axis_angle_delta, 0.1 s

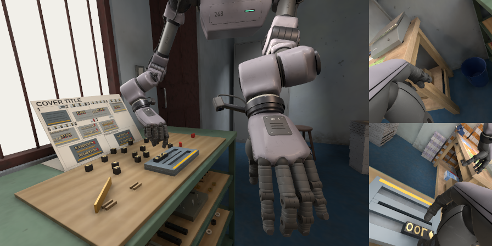R 297 -305 88, 0 1 -100, 58 82 0, 17, tips 15 24 124, 22 69 126, 5 44 73, -11 41 64, -27 38 58. L 621 -38 104, 0 0 -100, -100 0 0, 96, tips 15 12 123, 26 -105 124, 5 -106 125, -16 -106 122, -40 -102 103. Base. Camera 890 -128 292, -97 -12 -21, -12 99 -5

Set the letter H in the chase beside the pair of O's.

right position: 2.6 -4.1 0.4; rotation: -0.04 0.02 1.00 1.1; gripper: 1.7; thumb: 0.0 0.0 0.0; index: -0.1 0.0 0.0; middle: 0.0 0.0 0.1; ring: 0.0 0.0 0.1; little: 0.0 -0.1 0.1
left position: 0.0 0.0 0.0
base: 0.0 0.0 0.0
